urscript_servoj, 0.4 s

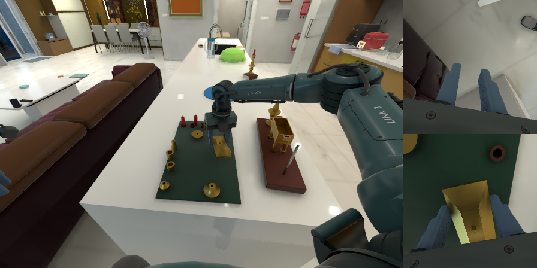R joints 101 43 -115 80 -79 73 46, 540 -280 70, 1 0 -100, -22 -98 -1, 54. L joints 101 53 -105 78 -83 85 -51, 530 362 121, 0 1 -100, -97 -25 0, 27. Torso joints 446. Base. Head -22 38. Camera 110 -32 487, 73 -29 -62, -37 -93 0
servoj([1.7570, 0.7483, -2.0108, 1.3989, -1.3777, 1.2806, 0.8115]) # right
rq_move(129) # right
servoj([1.7603, 0.9232, -1.8397, 1.3691, -1.4423, 1.4860, -0.8919]) # left
rq_move(193) # left
set_torso([0.446])
set_base([0.000, 0.000, 0.0000])
set_head([-0.3830, 0.6644])

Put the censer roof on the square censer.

servoj([1.8937, 0.9338, -2.0421, 1.4227, -1.3449, 1.3907, 0.7577]) # right
rq_move(151) # right
servoj([1.7604, 0.9240, -1.8397, 1.3702, -1.4427, 1.4857, -0.8915]) # left
set_base([0.000, 0.000, -0.0003])
